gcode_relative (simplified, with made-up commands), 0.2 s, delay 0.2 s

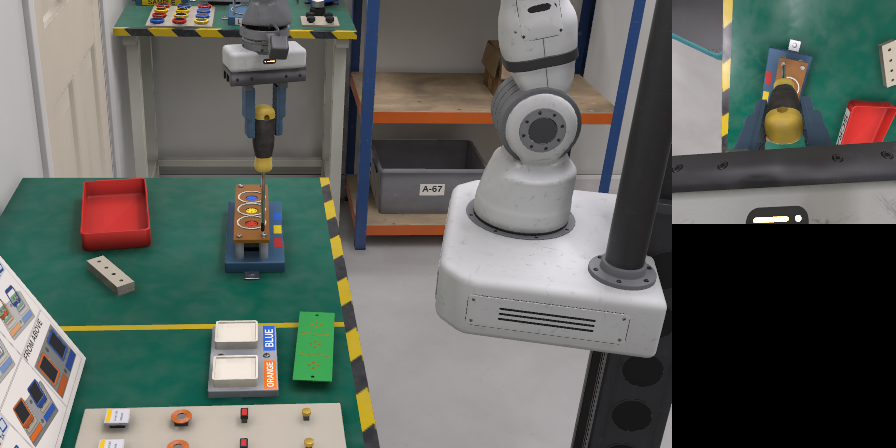R 449 69 237, 1 0 -100, 85 53 1, 31. Base. Camera 135 1241 691, 15 -88 -45, -98 -19 4

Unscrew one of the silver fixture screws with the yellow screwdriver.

G91 G1 X-1.0 Y-0.4 Z-5.0 A0.1 B0.0 C-7.5 S0.0
